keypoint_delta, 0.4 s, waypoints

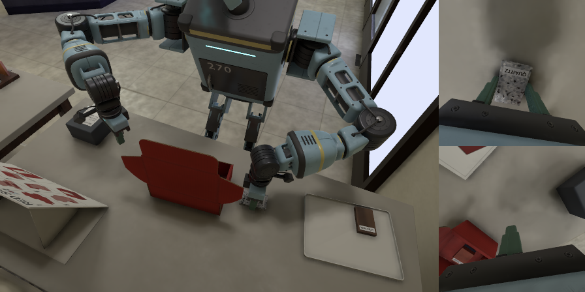R -301 643 573, -1 100 0, -68 -1 73, 0. L 149 763 432, 0 100 1, -25 1 -97, 56. Base. Camera 778, 3 76 65, 100 -4 0

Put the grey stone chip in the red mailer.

R500500500503500497497500503 L497430500502500510497500491 B500500500
